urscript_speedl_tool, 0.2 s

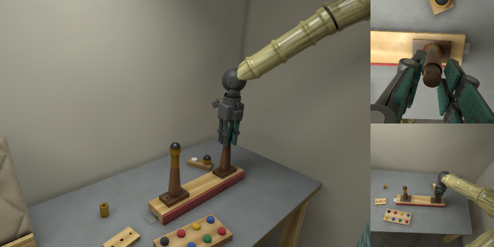R 176 393 855, 0 100 2, 89 -1 45, 28. Camera 581, 1 36 93, 100 -3 0

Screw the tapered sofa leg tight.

speedl(in_tool([0.000, 0.000, 0.000, -0.01, -0.02, -1.48]), a=5)
rq_move(192)
